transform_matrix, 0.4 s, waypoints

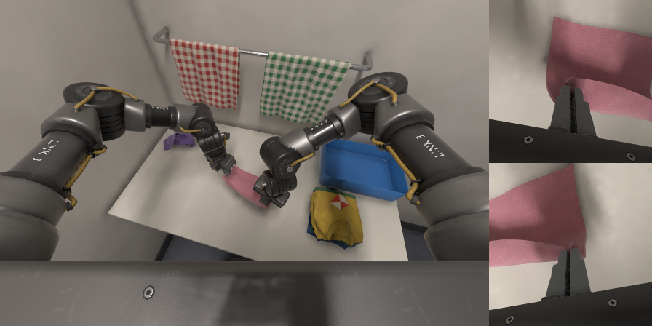R 389 -80 129, 17 6 -98, -55 -82 -14, 3. L 514 74 112, 1 -18 -98, -55 -82 14, 4. Base. Head 0 56. Camera 121 0 759, 56 0 -83, 0 -100 0
right matrix: 0.817 -0.551 0.171 0.389 -0.566 -0.822 0.055 -0.080 0.110 -0.142 -0.984 0.129; gripper: 0.003
left matrix: 0.835 -0.549 0.011 0.514 -0.539 -0.823 -0.178 0.074 0.107 0.143 -0.984 0.112; gripper: 0.004
base: 0.000 0.000 0.000
head: 0.001 0.977

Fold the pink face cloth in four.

right matrix: 0.811 -0.546 0.209 0.355 -0.564 -0.825 0.032 -0.058 0.155 -0.144 -0.977 0.095; gripper: 0.000
left matrix: 0.834 -0.548 0.053 0.485 -0.529 -0.824 -0.202 0.094 0.155 0.141 -0.978 0.085; gripper: 0.001
